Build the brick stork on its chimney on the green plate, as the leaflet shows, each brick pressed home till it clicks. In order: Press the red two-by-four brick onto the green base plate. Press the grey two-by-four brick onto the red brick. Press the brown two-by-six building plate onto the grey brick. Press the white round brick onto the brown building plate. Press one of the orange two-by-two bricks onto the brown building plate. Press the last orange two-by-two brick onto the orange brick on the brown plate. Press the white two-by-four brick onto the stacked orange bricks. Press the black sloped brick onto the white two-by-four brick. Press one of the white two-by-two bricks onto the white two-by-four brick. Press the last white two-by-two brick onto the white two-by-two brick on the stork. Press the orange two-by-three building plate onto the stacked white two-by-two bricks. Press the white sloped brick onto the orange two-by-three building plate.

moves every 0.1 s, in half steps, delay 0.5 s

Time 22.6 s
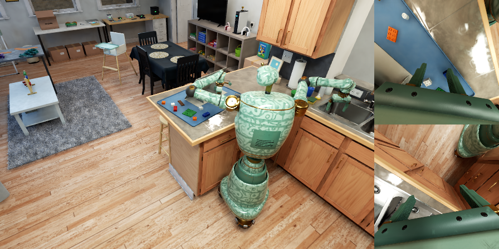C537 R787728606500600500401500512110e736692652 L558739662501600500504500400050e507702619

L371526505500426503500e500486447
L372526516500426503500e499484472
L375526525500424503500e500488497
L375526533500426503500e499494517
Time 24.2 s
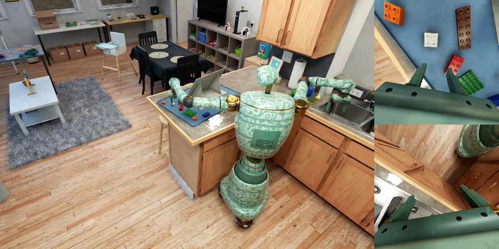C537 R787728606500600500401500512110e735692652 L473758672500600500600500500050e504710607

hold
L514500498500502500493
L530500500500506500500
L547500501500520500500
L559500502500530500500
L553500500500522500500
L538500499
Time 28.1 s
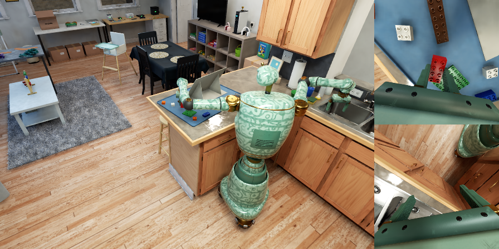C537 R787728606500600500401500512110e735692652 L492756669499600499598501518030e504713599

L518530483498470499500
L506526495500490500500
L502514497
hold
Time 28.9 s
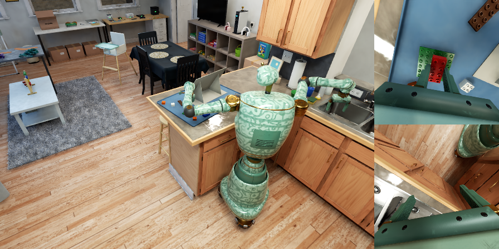C537 R787728606500600500401500512110e735692652 L505761657500600500558500581030e506719586

hold
L501504496498500499500
L503510492
L503512490
L503510490500500497500
L502510494
L500510497
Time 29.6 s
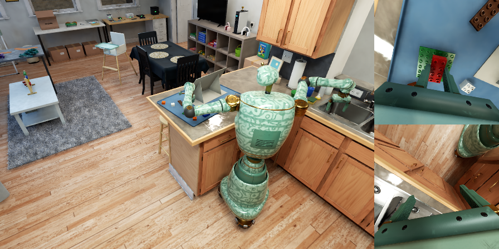C537 R787728606500600500401500512110e735692652 L505762657500600500559500581030e506719586

L500506497
L498502496
L501500498
L503500502
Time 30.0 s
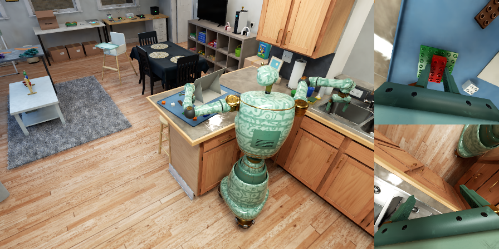C537 R787728606500600500401500512110e735692652 L505764655501600499559500581030e506720585

L500500503
L496500502
L498500499
L501502496
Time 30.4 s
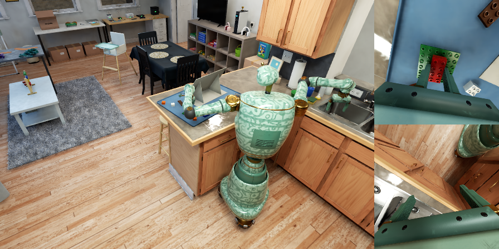C537 R787728606500600500401500512110e735692652 L505765655501600499559500581030e506721584

L503502500
L503502502
L502502501
L498504499500500500500
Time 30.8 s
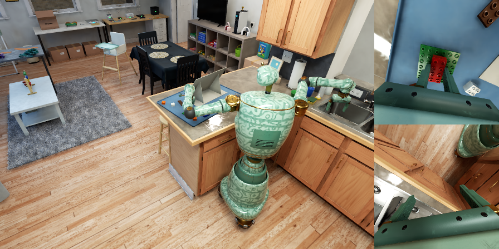C537 R787728606500600500401500512110e735692652 L505765655501600499559500581030e506720585

L500514497
L500522497
L500526497
L498526499
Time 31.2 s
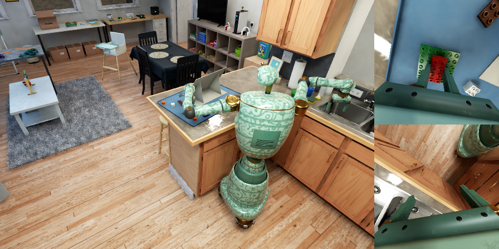C537 R787728606500600500401500512110e735692652 L506765655501600499558500581030e506720585

hold
hold
L500514497
R496496502 L500504497e502508501
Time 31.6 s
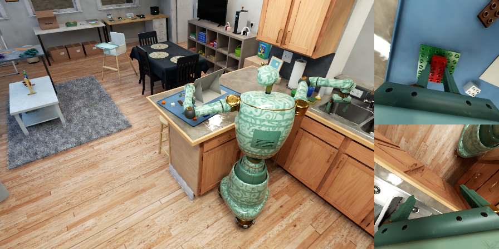C537 R787728606500600500401500512110e735692652 L506766655500600500558500581030e506721584

L500500497
hold
hold
hold
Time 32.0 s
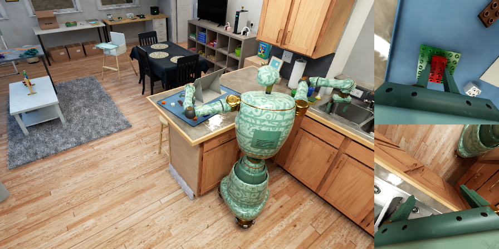C537 R787728606500600500401500512110e735692652 L506766655500600500558500581030e506720584

L500500500498500499520
hold
hold
L501500498
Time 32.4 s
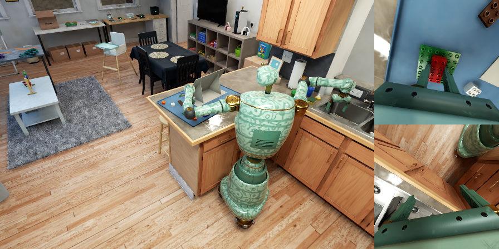C537 R787728606500600500401500512110e736691652 L505766655501600499559500581030e506721584

L501496498
L500482500
L503464502
L517448511
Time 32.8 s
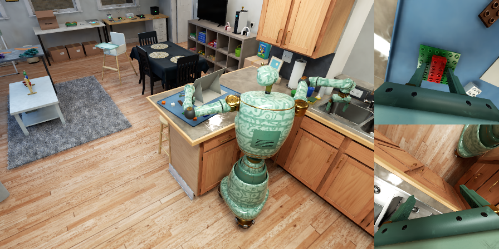C537 R787728606500600500401500512110e736691652 L505766655501600499559500581050e506721585

L535442519500498500500
L565456540
L590478556500496500500
L602496565
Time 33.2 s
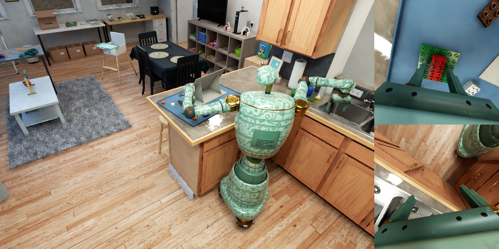C537 R787728606500600500401500512110e736691652 L506762656501600499558500581050e506720585

L605506567500496500500
L608510567500494500500
L609508568
L609508568501496498500e526452605
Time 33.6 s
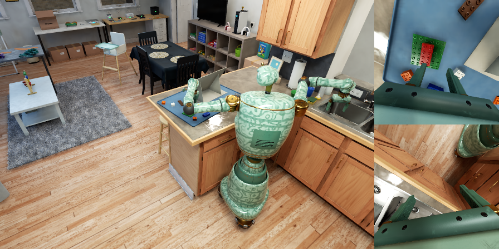C537 R787728606500600500401500512110e736691652 L519753664501600499557500582050e504715596

L608506567501494498500e537452606
L608504567e547456606
L609504568503496500500e560466603
L611504569503494500500e571474602
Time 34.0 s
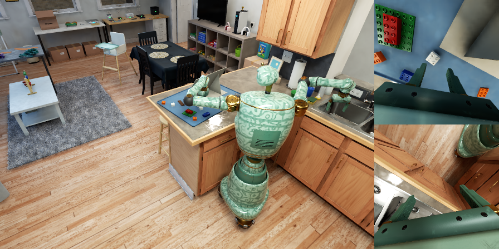C537 R787728606500600500401500512110e735692652 L544755680500600498554501584050e506707617

L609504568e577482594
L609502568502496497500
L609502568502494497500
L609504568501494498500
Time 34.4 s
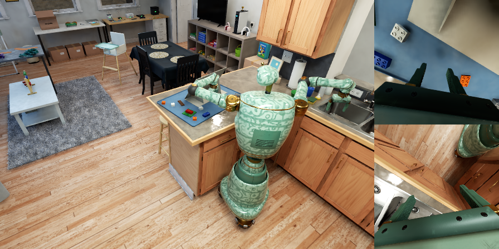C537 R787728606500600500401500512110e735692652 L567756695499600499551501586050e517698640

L611506569501496498500
L608506570503496500500
L606506568503496500500
L602506565503496500500
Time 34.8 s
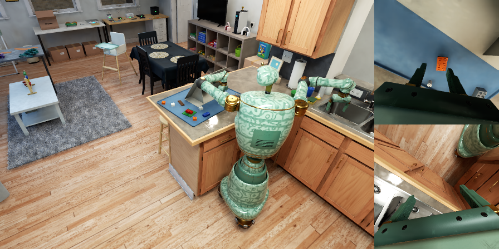C537 R787728606500600500401500512110e735692652 L587756707500600499548501588050e535695659

L592506557
L567504544
L544502531
L521500516
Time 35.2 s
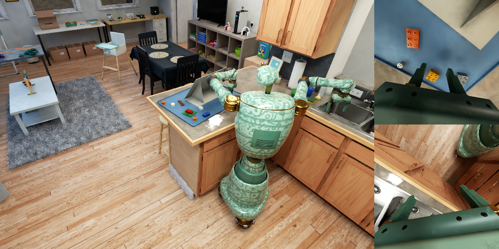C537 R787728606500600500401500512110e735692652 L611758722499600499546501589050e560696673

L505500506
L499498502501500498500
hold
hold
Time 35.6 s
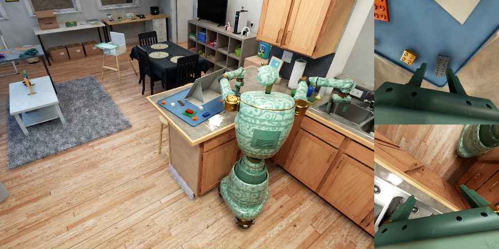C537 R787728606500600500401500512110e735692652 L626759732499600499545501589050e581699676

hold
hold
hold
hold
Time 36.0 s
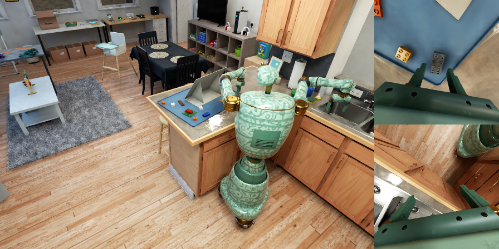C537 R787728606500600500401500512110e735691652 L627759732500600500545500589050e582699676

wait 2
L497510500500498500500
L499522502
L499532502500498500500
L500538500
L500532500
L500522500
L498510499
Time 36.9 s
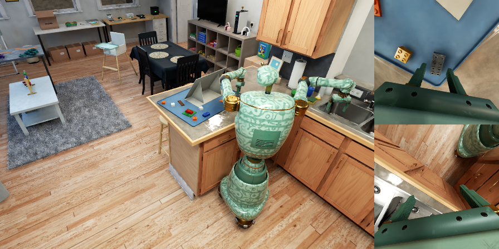C537 R787728606500600500401500512110e736691652 L627761733500600500544500590050e582700677

hold
hold
hold
L501500498500498500460
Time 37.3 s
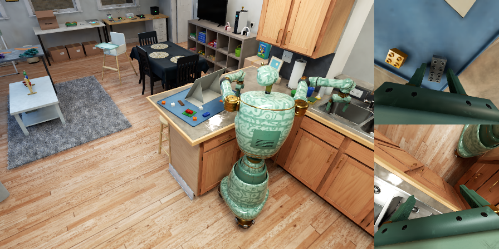C537 R787728606500600500401500512110e736691652 L627768733500600500543500590050e582704677

L501500498500498500460
L500498500500500500460
L498498499500500500490
L498488499500500500490
L498472499502500501490
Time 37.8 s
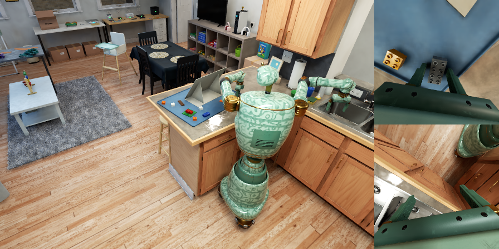C537 R787728606500600500401500512110e736691652 L627768733500600500543500590049e582705677

L489454492
L467446477
L439450461498502499500
L413466446498504499500
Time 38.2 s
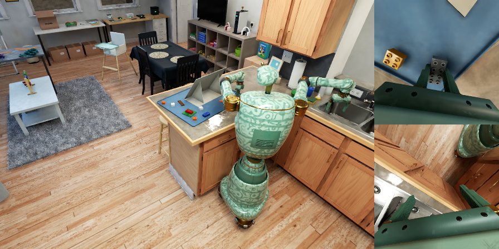C537 R787728606500600500401500512110e736692652 L626768733500600500543500590031e582704677

L396480436
L389490431499504502500
L391494429497506500500
L391496429497506500500
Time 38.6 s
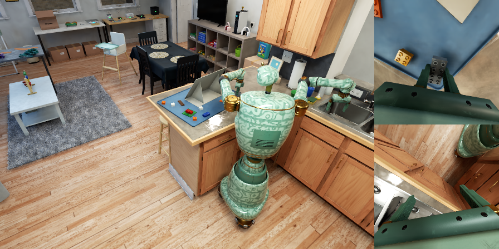C537 R787728606500600500401500512110e736691652 L622759730499600501543499590031e571697675

L391498429499506502500
L391496429499506502500
L391496429497506500500
L392496430497506500500
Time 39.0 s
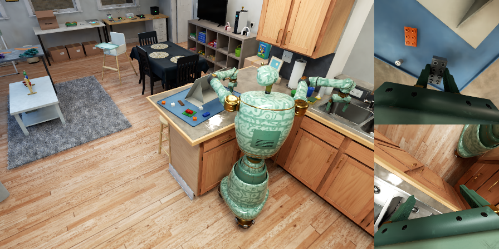C537 R787728606500600500401500512110e736691652 L598755714500600501546499589031e544694666

L391498429499506502500
L391498429
L391496429499504502500
L391496429499506502500
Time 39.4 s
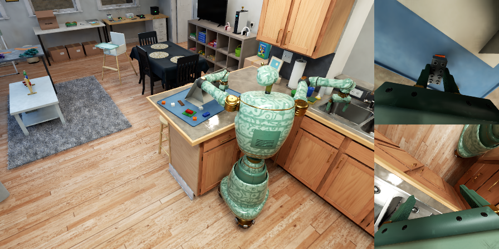C537 R787728606500600500401500512110e736691652 L575754700500600501550499587031e523695649

L392496430499506502500
L392498430499506502500
L391498432499506502500
L388498432e498542410
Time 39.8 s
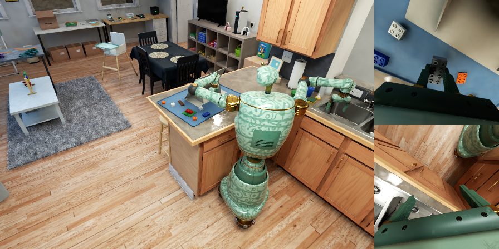C537 R787728606500600500401500512110e736691652 L552753685500600501553499585031e509702626

L394502437499504502500e502524418
L407510444e505510431
L430520457498502503500e506508449
L459528474499502502500
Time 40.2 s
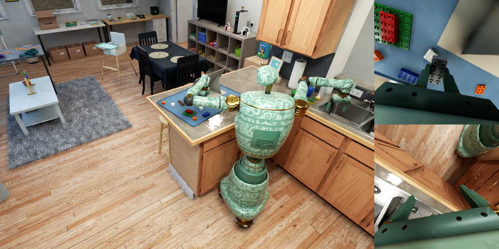C537 R787728606500600500401500512110e736691652 L532753672501600501556499583031e504713603

L483526489
L494514498
L498502499
hold
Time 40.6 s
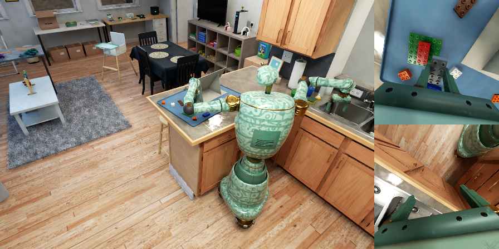C537 R787728606500600500401500512110e736691652 L510755658500600500558500581031e505718588

hold
hold
hold
hold
